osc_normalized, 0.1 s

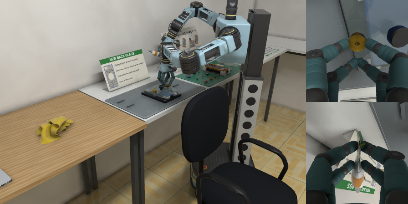R 466 -138 152, 44 16 -88, -40 92 -4, 0, tips 19 -4 129, 19 9 130, -19 13 129, -19 -11 130. L 413 124 52, 0 0 -100, 74 67 0, 19, tips 19 18 129, 19 -17 131, -19 -3 130, -19 6 131. Base. Camera 301 1733 685, 11 -90 -43, -99 -12 0

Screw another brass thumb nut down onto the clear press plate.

[0.000, 0.000, 0.000, 0.000, 0.000, 0.000, 1.00, 0.000, 0.000, 0.000, 0.000, 0.000, 0.000, 0.000, 0.000, 0.000, 0.000, 0.000, 0.000, -0.023, -0.007, 0.006, -0.009, 0.004, -0.321, 0.92, 0.000, 0.000, 0.000, 0.000, 0.000, 0.000, 0.000, 0.000, 0.000, 0.000, 0.000, 0.000, 0.000, 0.000, 0.000]
